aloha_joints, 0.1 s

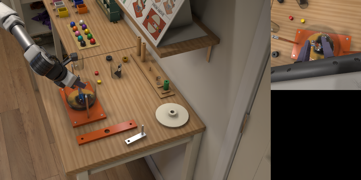R joints -60 102 96 137 126 85 77, 700 4 119, 60 22 -77, 35 -94 0, 30. Torso joints 665. Base. Camera 477 -1037 1028, 30 68 -67, 92 -40 2
[-1.043, 1.777, 1.671, 2.391, 2.192, 1.476, 1.339, 0.27, 0.665, 0.000, 0.000, 0.000]

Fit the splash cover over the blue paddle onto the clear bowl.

[-1.043, 1.777, 1.671, 2.391, 2.192, 1.476, 1.340, 0.27, 0.665, 0.000, 0.000, 0.000]
